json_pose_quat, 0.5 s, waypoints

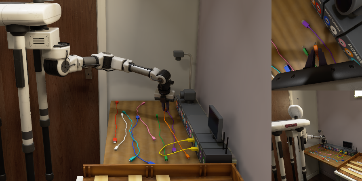R 814 212 64, 13 34 -93, 94 -35 0, 12. Base. Camera 590 -1668 728, 2 96 -28, 100 -2 1
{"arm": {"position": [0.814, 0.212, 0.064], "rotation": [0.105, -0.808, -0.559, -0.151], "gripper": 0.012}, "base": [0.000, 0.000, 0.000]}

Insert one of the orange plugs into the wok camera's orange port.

{"arm": {"position": [0.804, 0.297, 0.078], "rotation": [0.058, -0.935, -0.303, -0.174], "gripper": 0.000}}
